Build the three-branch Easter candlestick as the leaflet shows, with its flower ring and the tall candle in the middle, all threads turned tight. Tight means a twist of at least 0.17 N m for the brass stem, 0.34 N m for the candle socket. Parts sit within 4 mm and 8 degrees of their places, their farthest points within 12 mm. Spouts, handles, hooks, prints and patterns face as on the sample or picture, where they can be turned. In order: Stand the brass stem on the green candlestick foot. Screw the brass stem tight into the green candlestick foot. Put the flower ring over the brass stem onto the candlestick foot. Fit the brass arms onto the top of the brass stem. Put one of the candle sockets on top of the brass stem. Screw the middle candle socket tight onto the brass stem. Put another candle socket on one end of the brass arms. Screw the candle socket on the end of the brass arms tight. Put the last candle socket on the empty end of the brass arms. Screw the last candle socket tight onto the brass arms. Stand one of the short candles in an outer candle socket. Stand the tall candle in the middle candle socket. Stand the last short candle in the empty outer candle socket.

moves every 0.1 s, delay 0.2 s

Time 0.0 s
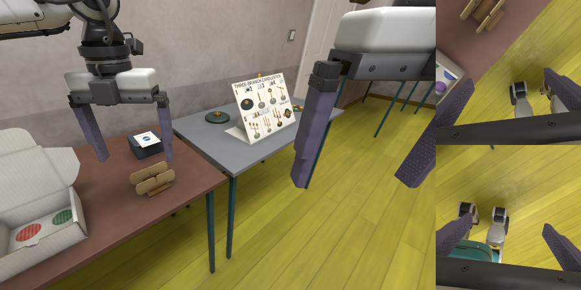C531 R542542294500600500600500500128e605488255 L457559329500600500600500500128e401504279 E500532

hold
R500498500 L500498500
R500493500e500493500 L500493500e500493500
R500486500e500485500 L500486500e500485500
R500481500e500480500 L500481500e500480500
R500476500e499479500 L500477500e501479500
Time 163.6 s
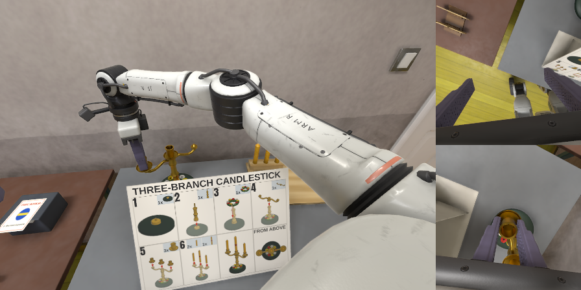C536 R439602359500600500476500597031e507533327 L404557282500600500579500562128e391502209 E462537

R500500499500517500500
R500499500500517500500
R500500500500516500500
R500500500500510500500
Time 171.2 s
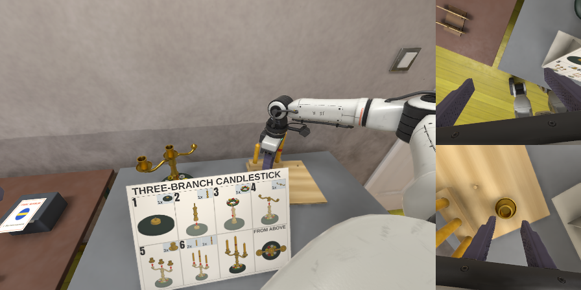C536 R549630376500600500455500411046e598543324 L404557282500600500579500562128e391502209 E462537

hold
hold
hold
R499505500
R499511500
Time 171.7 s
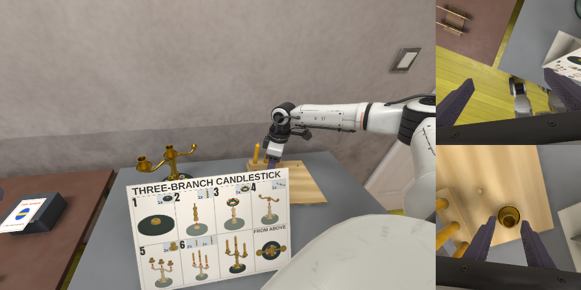C536 R550633377500600500460500408046e598543324 L404557282500600500579500562128e391502209 E462537

R500517500e496500504
R500520499e495500504
R500517500
R501512500
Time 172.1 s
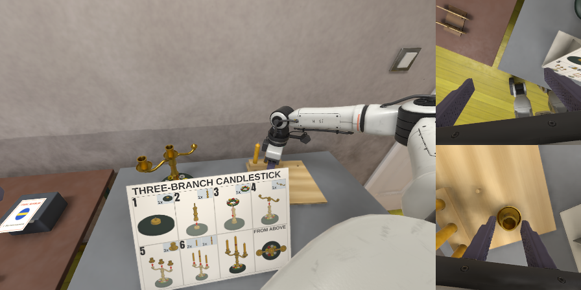C536 R550639377500600499460500408046e596544325 L404557282500600500579500562128e391502209 E462537

R500506500
hold
hold
R500500500500500500460
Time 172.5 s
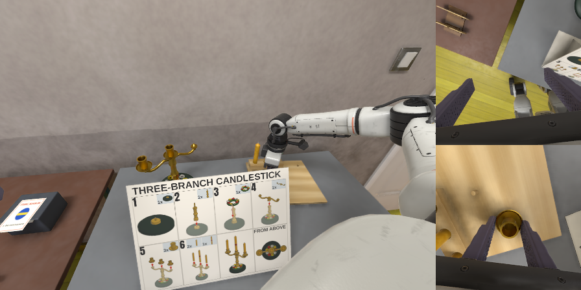C536 R550643377500600500460500408046e595544326 L404557282500600500579500562128e391502209 E462537

R500501500500500500460
R500501500500500500460
hold
R500500500500500500460
R500500500500500500490
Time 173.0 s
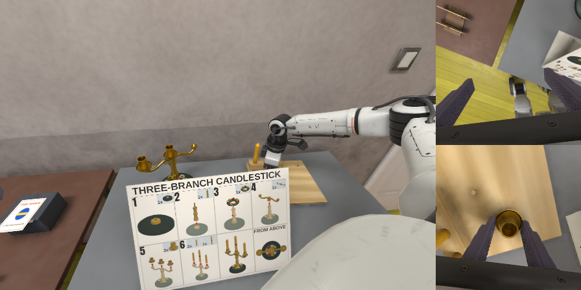C536 R550643377500600500460500408031e595544326 L404557282500600500579500562128e391502209 E462537

R500500500500500500490
R500500500500500500490
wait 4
R500489500
R498476500500497500500
R489466502500485500500
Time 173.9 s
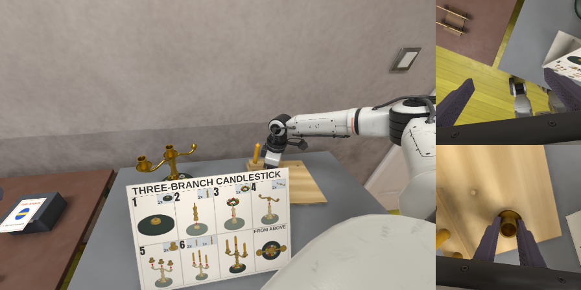C536 R550641376500600500460500408029e596544325 L404557282500600500579500562128e391502209 E462537

R479461503500470500500
R472465505500458500500
R470471505499451500500
R470474505499449500500e480492512
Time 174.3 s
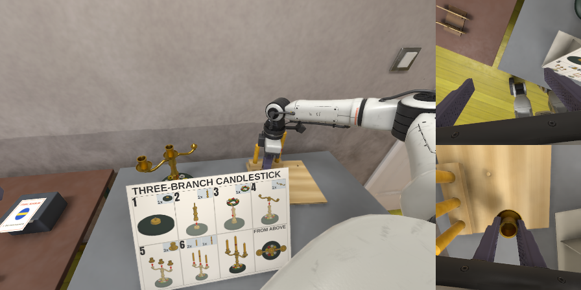C536 R542626378500600500500500400029e594541327 L404557282500600500579500562128e391502209 E462537

R469476505500448500500e479490512
R468477505500448500500
R467478506500448500500
R466479506500448501500
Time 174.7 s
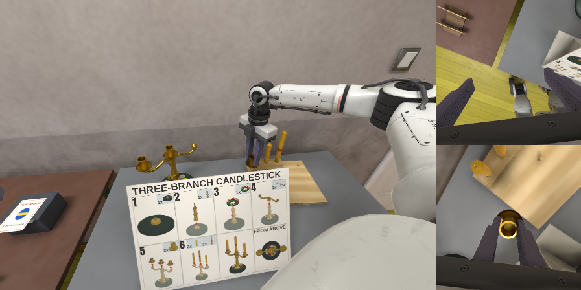C536 R528615380501600500571499430029e585538332 L404557282500600500579500562128e391502209 E462537

R466480505500448500500
R465480505500450500500
R465480506500454500500e469490508
R470484505500467500500
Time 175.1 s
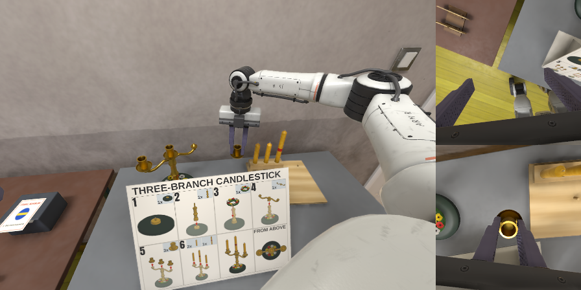C536 R513606382500600500600500501029e572536337 L404557282500600500579500562128e391502209 E462537

R478488504500482500500
R488494502500493501500
hold
hold
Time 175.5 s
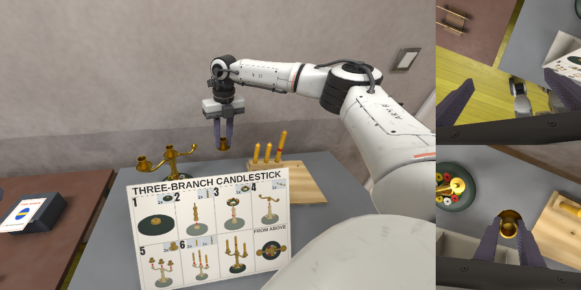C536 R503601384500600499594500534029e563533339 L404557282500600500579500562128e391502209 E462537

R500500500500500500500
hold
R497498500500499500500
R491495501500498500500
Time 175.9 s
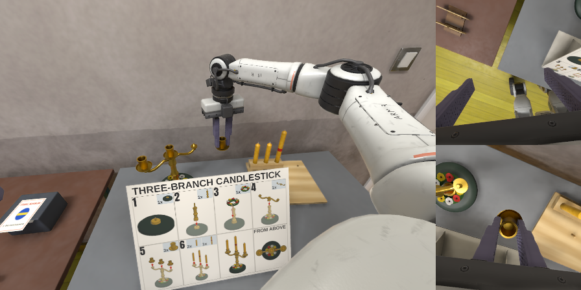C536 R503601384500600499594500534029e563533339 L404557282500600500579500562128e391502209 E462537

R483492503500496500500
R476490504501492500500
R471491505501489500500
R466493506500486500500
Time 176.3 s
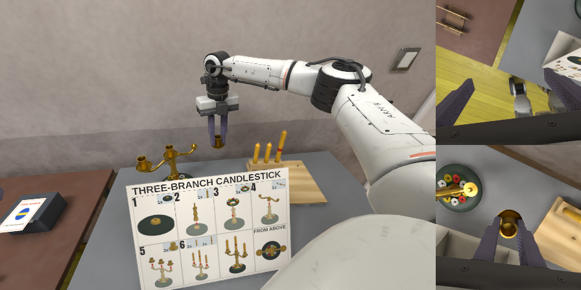C536 R496598385500600499591500541029e556532340 L404557282500600500579500562128e391502209 E462537

R466496506500487500500
R470499506501492500500
R476501505501496500500
R481502503
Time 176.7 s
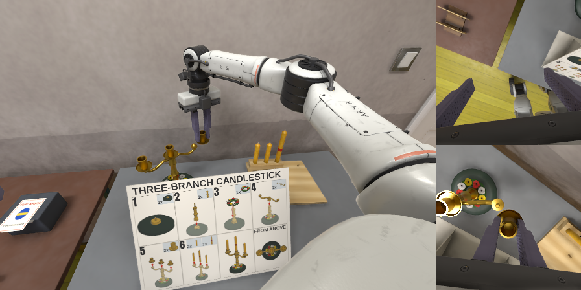C536 R482596388500600499583500556029e539532339 L404557282500600500579500562128e391502209 E462537

R488503502
R495503501
R499503501
R500503500
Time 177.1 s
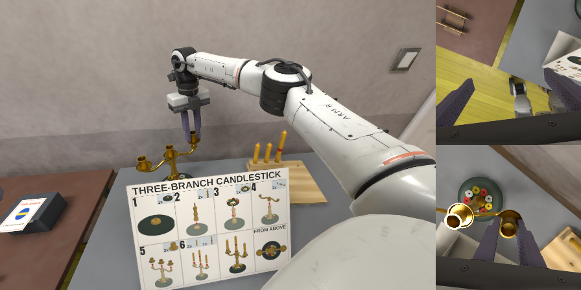C536 R476597389500600500582500557029e531533337 L404557282500600500579500562128e391502209 E462537

R500504500
R500504500
R501503500
R500503500
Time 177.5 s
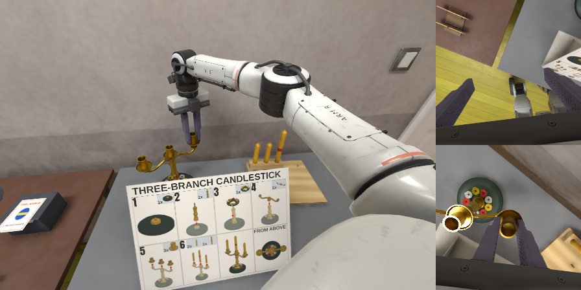C536 R476599389500600500582500557029e531534338 L404557282500600500579500562128e391502209 E462537

R500505500
R500507500
R500508500
hold
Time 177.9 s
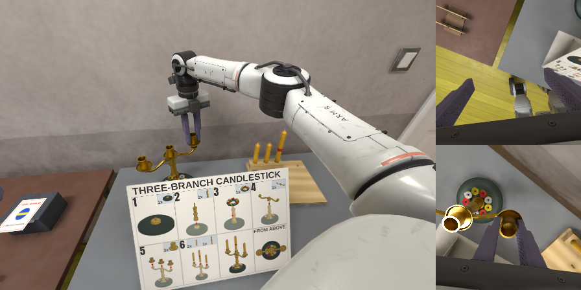C536 R476599389500600500582500557029e531534338 L404557282500600500579500562128e391502210 E462537

hold
R500505500
R500502500
R501501500
R501501501
R500501501
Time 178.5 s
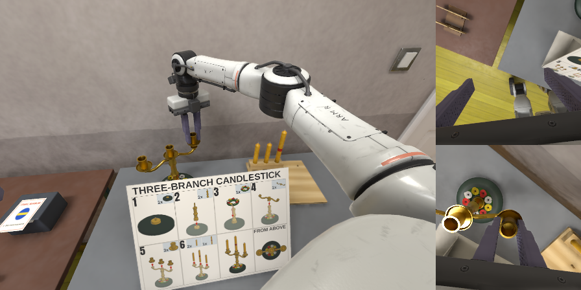C536 R476599389500600500582500557029e531534338 L404557282500600500579500562128e391502209 E462537

R499502501
R498502500
R499502498
R500502498
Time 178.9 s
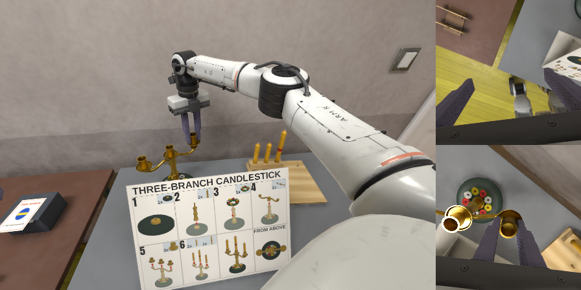C536 R476599389500600500582500557029e530534338 L404557282500600500579500562128e391502209 E462537

R501502499
R502500500
R502500501
R501500502
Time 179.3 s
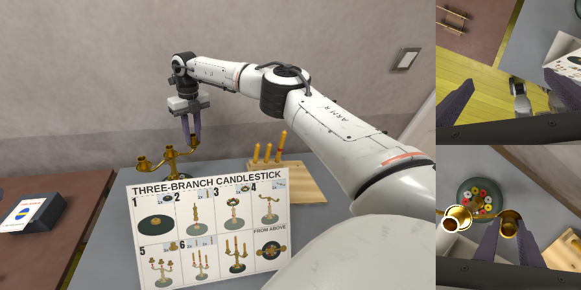C536 R476600388500600500582500557029e532534338 L404557282500600500579500562128e391502209 E462537

hold
R500500501
R500501501
R500504501
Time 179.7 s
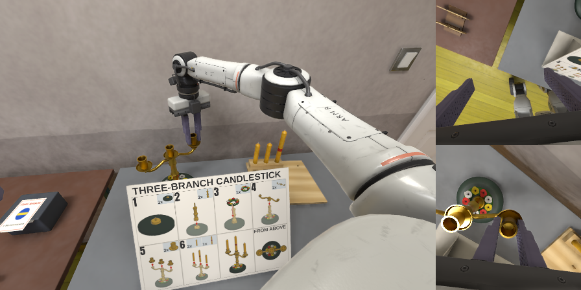C536 R476600389500600499582500557029e531534338 L404557282500600500579500562128e391502209 E462537

R500505501
hold
R500503500
hold
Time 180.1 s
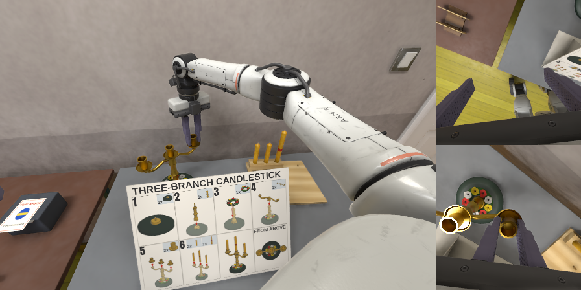C536 R476601389500600499582501557029e531535338 L404557282500600500579500562128e391502209 E462537

hold
R500503500500523499500
R500503500500546499500
R500503500501554499500
R500503500500554499500
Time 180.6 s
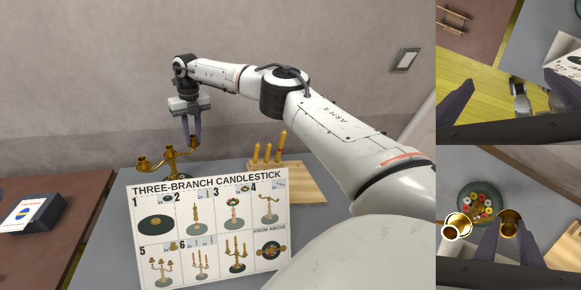C536 R476601389500600499596501526029e531535338 L404557282500600500579500562128e391502209 E462537

R500503501500555499500
R500503500500555499500
R500503500500555499500
R500503500500555499500e498497499
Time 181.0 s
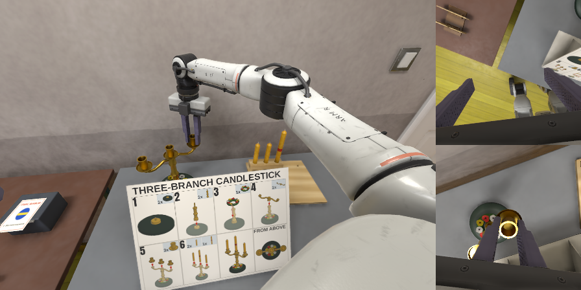C536 R476601389499600500585501447029e531535338 L404557282500600500579500562128e391502209 E462537

R501503500500555499500
R501503500500555499500
R501503500500555499500
R501503500499555500500
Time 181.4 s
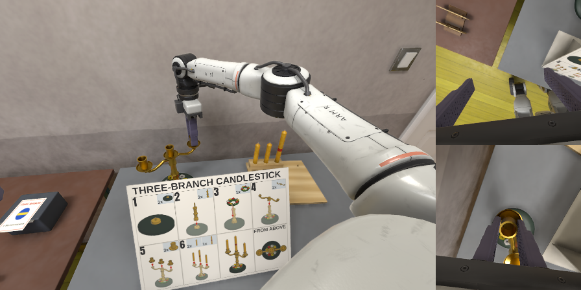C536 R476601389500600500518500402029e531533338 L404557282500600500579500562128e391502209 E462537

R501503500500555500500
R501503500500555500500
R501503500499555500500
R501503500500555500500
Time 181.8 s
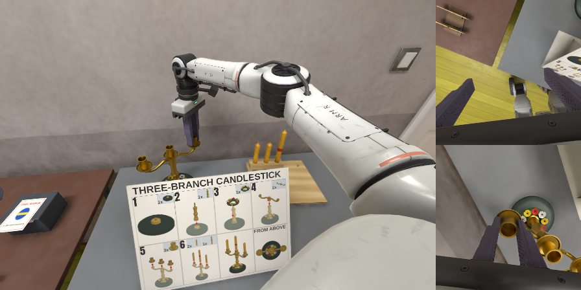C536 R476601389500600500439500420029e531533338 L404557282500600500579500562128e391502209 E462537

R501503500500555500500
R501503500499555500500
R501503499500555500500e500497500
R500503499500555500500
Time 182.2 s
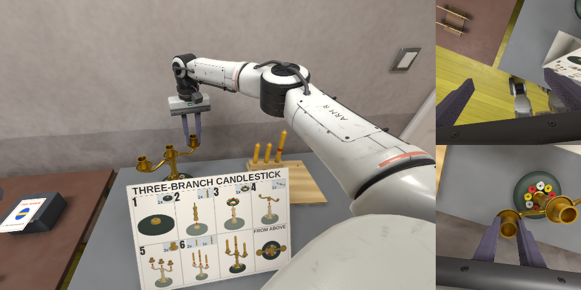C536 R476601389500600500400500491029e531533338 L404557282500600500579500562128e391502209 E462537

R500502499500555500500
R500502500500555500500
R500502500500555500500
R500501500500555500500
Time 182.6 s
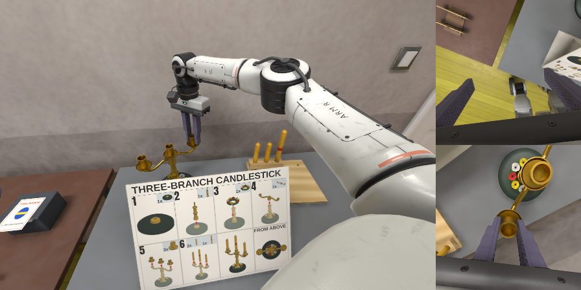C536 R476600389500600500426500568029e530531337 L404556282500600500579500562128e391502209 E462537

R500501500500555500500
R500501500500554500510
R500500500500554500500
R500500500500551500500
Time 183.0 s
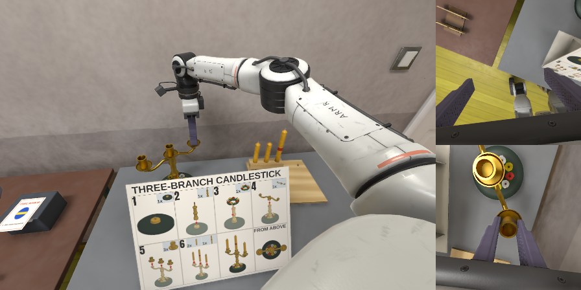C536 R476600389500600500500500600029e530531337 L404556282500600500579500562128e392502209 E462537

R499500500500531500500
R499500500500510500500
hold
R500500500500500500500
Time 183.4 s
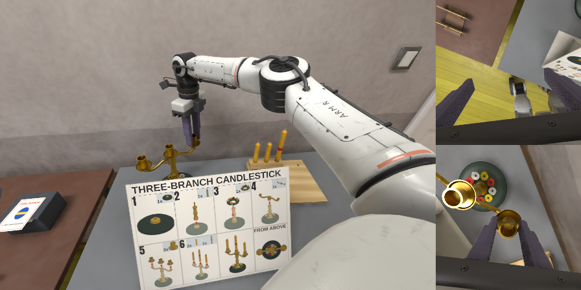C536 R476600389500600500547500588039e530530337 L404556282500600500579500562128e392502209 E462537

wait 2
R500500500500477500500
R500500500500455500500
R500500500500448500500
R500500500500447500500e502498500
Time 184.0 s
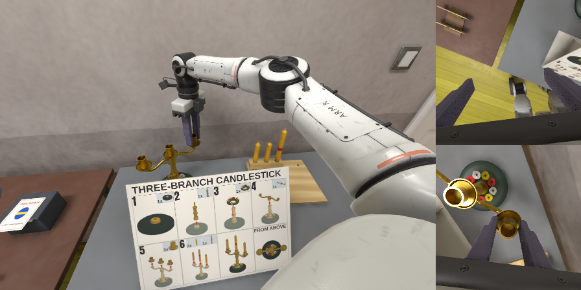C536 R476600389500600500525500597039e530531337 L404556282500600500579500562128e392502209 E462537

R500500499500446500500
R500501500500446500500
R500501500500447500500
R500500500500447500500
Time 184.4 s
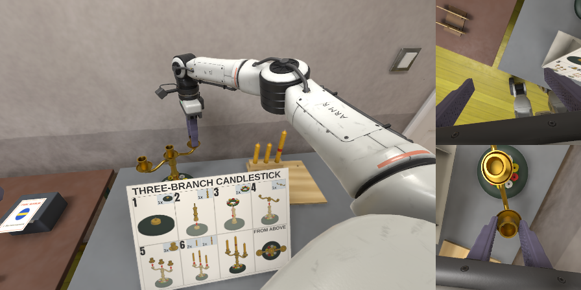C536 R476602389500600500447500585039e531532337 L404557282500600500579500562128e391502209 E462537

R500500500500447500500
R500500500499447500500
R500500500499447500500
R499500500500446500500
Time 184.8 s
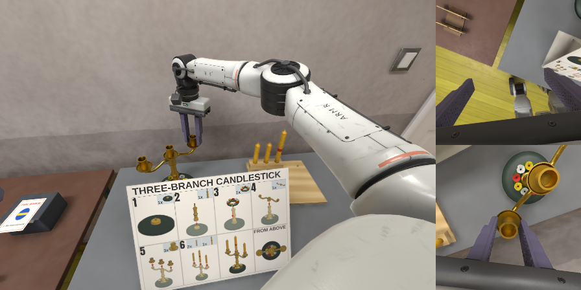C536 R476602389500600500402500520039e531533337 L404557282500600500579500562128e391502209 E462537

R500500500500446500500
R500500500500447501500
R500500500500447501500
R500500500500447500500
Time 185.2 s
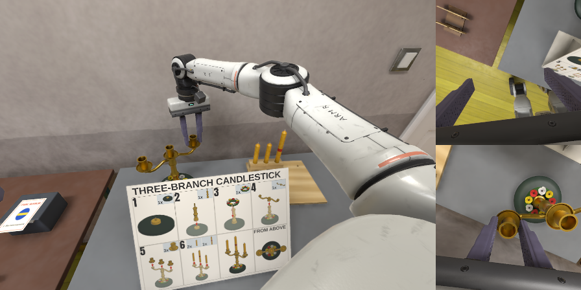C536 R476601389500600500419500442039e531533338 L404557282500600500579500562128e391502209 E462537

R500500500500447500500
R500500500500447500500
R500500500500447500500
R500500500499447500500
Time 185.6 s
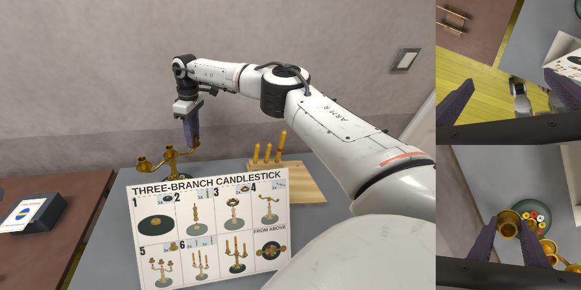C536 R476602389500600500486500401039e532534338 L404557282500600500579500562128e391502209 E462537

R500500500499446500500
R500500500500446500500
R500500500500447500500
R500500500500447500500
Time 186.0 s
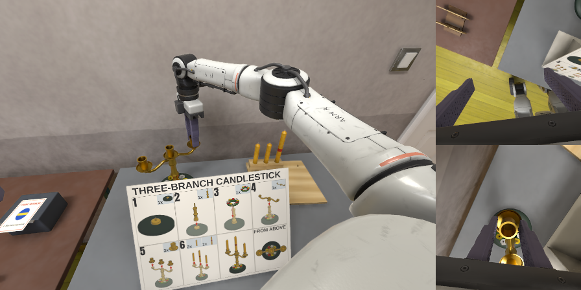C536 R476601389500600500563500422039e531535338 L404557282500600500579500562128e391502209 E462537

R500500500500447500500
R500500500500447500500e499497500
R500500500500447500500
R500500500500450500461
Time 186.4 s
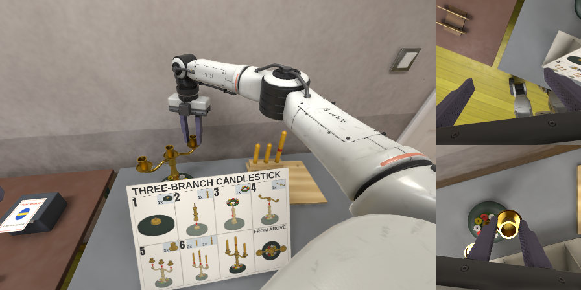C536 R476601389500600500600500492039e531535338 L404557282500600500579500562128e391502209 E462537

R500500500500466500500
R501500500500485500500
hold
R500500500500506500500
